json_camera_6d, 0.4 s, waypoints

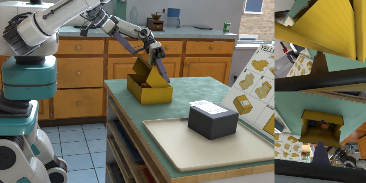R -23 -173 1223, 67 60 44, -30 -33 90, 0. L 130 -49 1303, 34 84 -42, -7 46 88, 0. Base. Camera 433, 6 -95 -32
{"right": {"position": [-0.023, -0.173, 1.223], "rotation": [-0.677, 0.735, 0.037, -0.305, -0.325, 0.895], "gripper": 0.000}, "left": {"position": [0.130, -0.049, 1.303], "rotation": [-0.939, 0.272, -0.212, -0.066, 0.462, 0.885], "gripper": 0.000}, "base": [0.000, 0.000, 0.000]}

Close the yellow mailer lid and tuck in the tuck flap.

{"right": {"position": [-0.030, -0.139, 1.231], "rotation": [-0.677, 0.735, 0.032, -0.304, -0.319, 0.897], "gripper": 0.000}, "left": {"position": [0.129, -0.048, 1.303], "rotation": [-0.941, 0.266, -0.210, -0.066, 0.462, 0.884], "gripper": 0.000}, "base": [0.000, 0.000, 0.000]}
